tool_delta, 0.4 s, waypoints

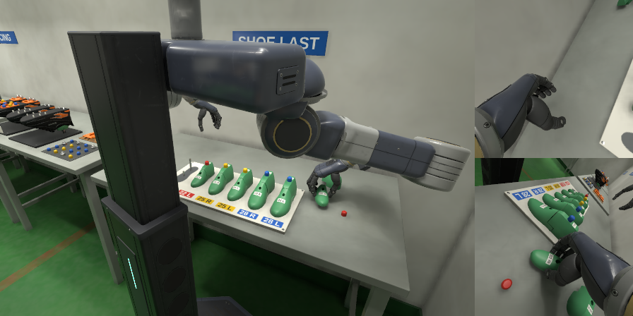R 300 508 738, 0 100 0, -97 0 24, 34, tips 16 22 124, 21 72 125, 4 72 125, -12 67 121, -28 68 109. L -126 390 1092, 0 100 0, -88 0 -48, 60, tips 15 -9 125, 21 -84 125, 4 -84 125, -12 -85 122, -28 -87 109. Base. Camera 545, 0 45 89, 100 0 0

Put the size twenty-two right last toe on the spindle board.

R500529418501500499486t501530491i499482495m501489497r500498500l500500500 L500501500500499501500t500501500i500500500m500500500r500500500l500501500 B501500500
